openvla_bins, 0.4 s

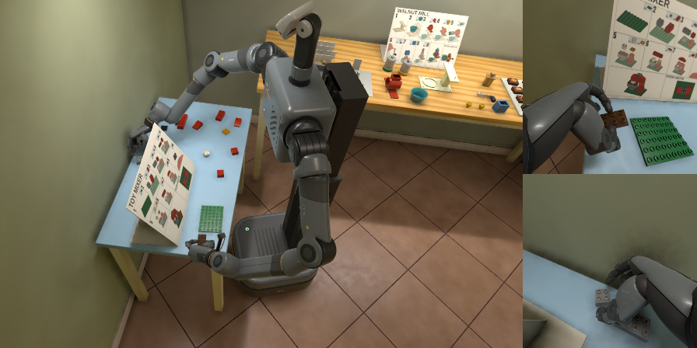R -564 -98 1658, 0 95 31, -100 1 -5, 31, tips 17 14 124, 26 78 125, 6 44 75, -13 40 67. L -234 268 1399, -3 -18 98, 99 -11 1, 14, tips 18 -25 108, 26 -66 110, 6 -45 64, -14 -43 57. Base. Camera 1328, 7 -61 -79

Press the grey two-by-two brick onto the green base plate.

122 144 139 131 124 123 60 127 131 128 127 122 128 128 128 128 128 128 128 128 128 128 128 128 128 1 128 128 128 128 128 128 128 128 128 128 128 128 128 128 128
